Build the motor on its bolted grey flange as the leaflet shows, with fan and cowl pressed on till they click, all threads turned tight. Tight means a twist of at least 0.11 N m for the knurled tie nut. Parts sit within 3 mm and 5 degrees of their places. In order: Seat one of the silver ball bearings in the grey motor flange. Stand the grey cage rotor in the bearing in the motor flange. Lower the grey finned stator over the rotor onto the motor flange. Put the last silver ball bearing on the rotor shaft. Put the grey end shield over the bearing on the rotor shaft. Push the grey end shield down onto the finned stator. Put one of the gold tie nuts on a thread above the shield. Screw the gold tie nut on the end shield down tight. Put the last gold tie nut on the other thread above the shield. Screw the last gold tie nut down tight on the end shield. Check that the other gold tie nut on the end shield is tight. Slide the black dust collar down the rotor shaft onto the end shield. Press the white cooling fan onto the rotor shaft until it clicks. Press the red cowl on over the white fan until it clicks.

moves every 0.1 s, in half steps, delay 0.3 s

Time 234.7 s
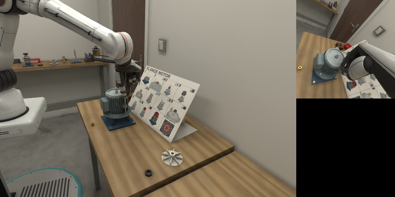C524 R472578445501599511509489599003t522554676i533579677m508578678r486557586l470557578e378482422

R498500501500512500500t502525490r500501497l500501497
R496500501500524500500
R496500501499528498500r499502498
R496500501499528498500
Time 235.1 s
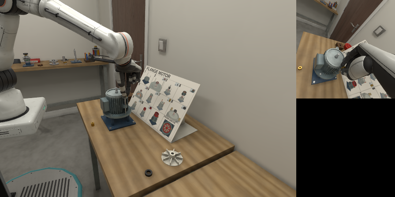C524 R472578445501599511510489599003t522554676i533579677m508578678r486558582l470558574e378482422

R498500501500530500500t503523491i498492497m500488494r499502499
R498500501500530500500t503520493i498493498m500488495r500502499
R498500501499528498500t504522492i498492497m499487494
R496500501499528498500t505525491i498491497m499485493
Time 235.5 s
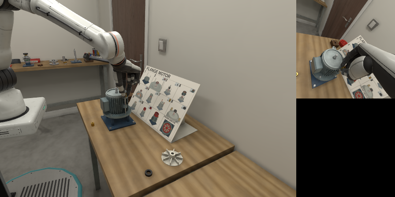C524 R472578445503599510530490595003t520554676i533578677m508579678r486560580l469559573e372478423

R498500501499530498500t505523492i498492497m499486493
R498500501499528498500t506525491i498491497m499485493
R498500501499520498500
R499500498499514498500t508525490m499485492
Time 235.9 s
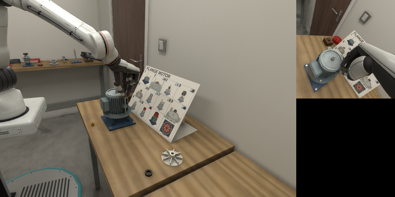C524 R471578445504599509547490587002t519555676i534578677m508579678r486561579l469559572e365475424

R500500500500510500500t509525490
R500500500500510500500
R500500500499510498500
R500500500499510498500
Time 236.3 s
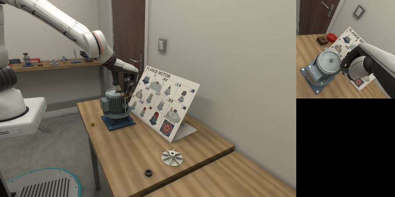C524 R471578445506599509562489578001t517555676i534577677m508579678r486561579l469559572e359473426

R500500500500510500500t510525491
R500500500498510501500
R500498500497510499500
R500500500499510498500t511525490m500484492
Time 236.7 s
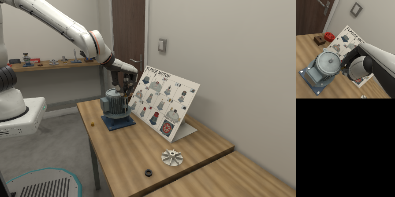C524 R471578445507599509567489574001t517555675i534577677m508579678r486561579l469559572e357473426

R500500500499510498500
R500500500500510500500t507524490i497492496m499486493
R500500500500510500500
R500498500500510500500
